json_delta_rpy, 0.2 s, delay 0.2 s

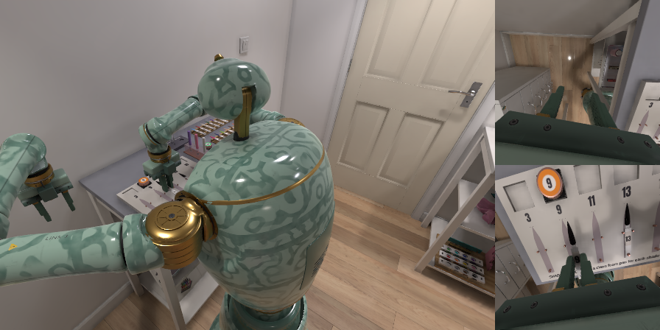R 403 42 62, -1 -1 -100, -1 -100 1, 12. L 547 313 81, 0 0 -100, -19 -98 0, 50. Base. Camera -169 420 625, 44 -68 -59, -82 -57 3

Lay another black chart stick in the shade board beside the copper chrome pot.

{"right": {"position": {"x": 0.3, "y": 0.4, "z": -1.2}, "grip": 0.00}}
